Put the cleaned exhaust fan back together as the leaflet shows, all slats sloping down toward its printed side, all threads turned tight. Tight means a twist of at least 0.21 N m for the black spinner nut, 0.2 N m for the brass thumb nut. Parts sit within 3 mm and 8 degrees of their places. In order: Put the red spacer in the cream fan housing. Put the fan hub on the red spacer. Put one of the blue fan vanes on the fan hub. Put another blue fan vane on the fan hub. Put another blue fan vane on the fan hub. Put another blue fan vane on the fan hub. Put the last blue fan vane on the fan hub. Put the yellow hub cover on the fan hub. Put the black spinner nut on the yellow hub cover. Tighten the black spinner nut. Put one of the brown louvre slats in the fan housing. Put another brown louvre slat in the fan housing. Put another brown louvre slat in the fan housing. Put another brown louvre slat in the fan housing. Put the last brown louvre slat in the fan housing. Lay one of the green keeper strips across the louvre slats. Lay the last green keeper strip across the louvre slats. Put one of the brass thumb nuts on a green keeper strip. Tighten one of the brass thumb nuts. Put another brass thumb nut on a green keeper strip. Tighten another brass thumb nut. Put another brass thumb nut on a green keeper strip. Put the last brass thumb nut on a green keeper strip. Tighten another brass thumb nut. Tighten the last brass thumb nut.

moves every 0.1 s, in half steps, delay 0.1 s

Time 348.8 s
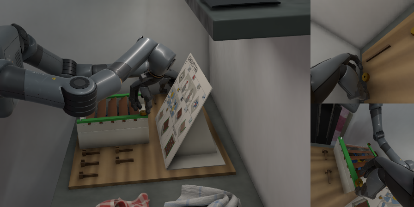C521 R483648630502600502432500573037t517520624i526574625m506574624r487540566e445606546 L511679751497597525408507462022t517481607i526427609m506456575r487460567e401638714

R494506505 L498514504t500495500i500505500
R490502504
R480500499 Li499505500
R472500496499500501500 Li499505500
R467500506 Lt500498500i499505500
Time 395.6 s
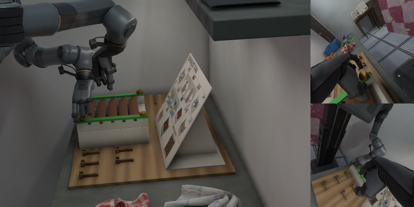C521 R459609585502600501446501584038t517520624i526574625m506574624r487540567e416545501 L429654623499600500499500600026t518483607i527424609m506456574r487459566e367614706

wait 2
L500498500
hold
L500494500
L500490500
L500484500
L500478500
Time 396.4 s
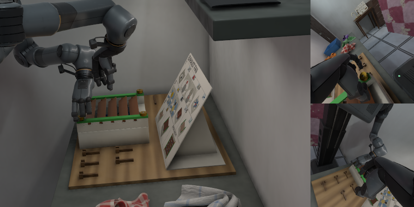C521 R459609585502600501446501584038t517520624i526574625m506574624r487540567e416545501 L429653623499600500499500600026t518483607i527424609m506456575r487459566e367614706

L500480500
hold
hold
hold
Lt500501501i500499502m500500501
Lt500505507i500493509m500499511
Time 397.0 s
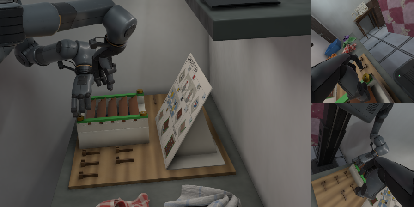C521 R459609585502600501446501584038t517520624i526574625m506574624r487540567e416545501 L429649623499600500499500600026t518483608i527424609m506456575r487459566e368613707

Lt499514514i501482515m500485534
Lt499524513i502476512m500463546
Lt500523507i502482505m500442536
Lm500456516
Li500495499m500473502
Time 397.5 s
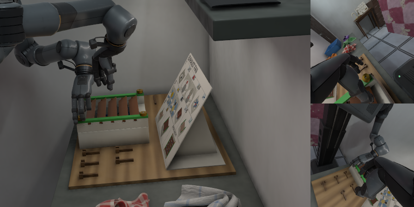C521 R459609585502600501446501584038t517520624i526574625m506574624r487540567e416545501 L429649623499600500499500600092t517510622i529397624m506405625r487459566e368613707

Lt500503499m500488499
hold
hold
Lt500501500
hold
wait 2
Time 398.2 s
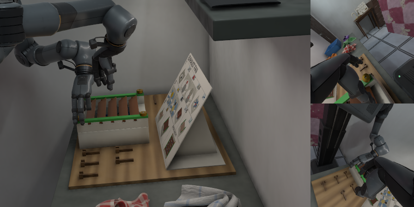C521 R459609585502600501446501584038t517520624i526574625m506574624r487540567e416545501 L429649623499600500499500600096t517513622i529394623m506393624r487459566e368613707

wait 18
L504476507t500489502i500503501m500505500e501500499
L512456516t500484502i499509501m500510500
L531458537t500483501i499511501m500513500
R498500504 L548474559t500488500i499512500m500513500
R485502522 L560486572t500488500i499512500m500512500
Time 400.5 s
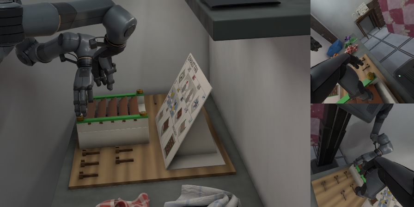C521 R459609585502600501446501584038t517520624i526574625m506574624r487540567e416545501 L432642627499600500499500600079t517499624i528403625m506403624r487459566e370612708

R468506545 L564496579500498500500t500489500i499512500m500512500
R452522566 L564500579500490500500t500489500i499512500m500512500
R441542578 L563500581501482499500i499512500m500512500e506490513
R438562578 L561500579501478499500t500497500i500505500m500505500e505492509
R441574575 L563500578500476500500t500498500i500505500m500505500e508490509
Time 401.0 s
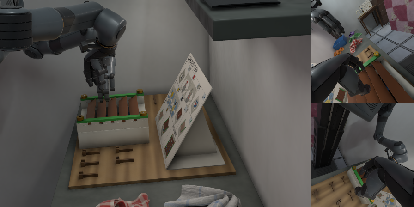C521 R449614598502600500446501584038t517520624i526574625m506574624r487540567e421550504 L449641648499600500492500600045t517483624i526421625m506422624r487459566e374608714

R446582571 L566500578501476499500t500501500i500501500m500501500e514490509
R447582570 L564500579501476499500t500497500i500504500m500503500r500500499
R447582570 L564500579501476499500t500501500i500501500m500500501r500500501
R449578566e522560548 L563500578501476499500t500496500i500503500m500502500r500500499
R462566548e515546540 L559504574500478500500t500499500i500500499m500501500r500500501
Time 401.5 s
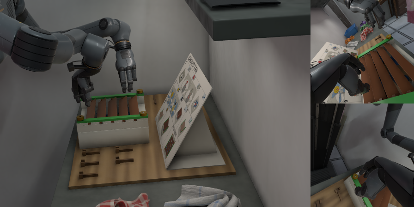C521 R434635618501600500446501584038t517520624i526574625m506574624r487540567e429565515 L467641669500600500470500595038t517481624i526426625m506426625r487459566e378605717

R479550527 L551510565500482500500i500499500m500500499
R490530512 L535522544501486499500i500499500m500499500
L517532522501492499500
L505524506
L500508500
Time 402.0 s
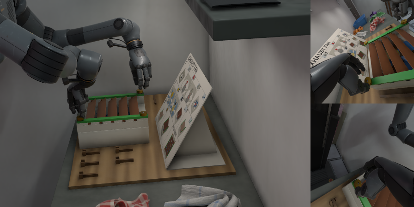C521 R429647625502600500446501584038t517520624i526574625m506574624r487540567e431573522 L479646684499600500456500590037t517480624i526426625m506426625r487459567e383604716

hold
hold
hold
hold
hold
R501508501500498500500 L499510499
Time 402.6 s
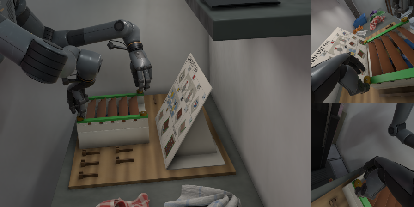C521 R429647625502600501446501584038t517520624i526574625m506574624r487540567e431573521 L479647684500600500456500590037t517480624i526426625m506426625r487459567e383604716

R503518503501498501500 L499518496
R501516504 L500518494
R498510504 L503512494
R497506506 L503506494
R493502507 L505500493
